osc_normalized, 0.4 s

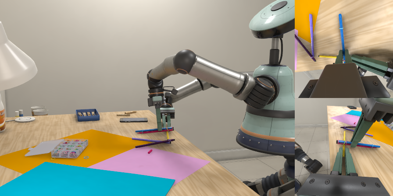R 443 195 15, -45 80 -40, 87 49 -1, 8. L 455 241 26, -18 12 -98, 49 -85 -19, 7. Camera -229 1531 417, 49 -85 -17, -87 -50 0

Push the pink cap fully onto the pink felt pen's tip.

[0.000, 0.000, 0.000, 0.000, 0.000, 0.000, 0.99, 0.000, 0.000, 0.000, 0.000, 0.000, 0.000, 0.36]
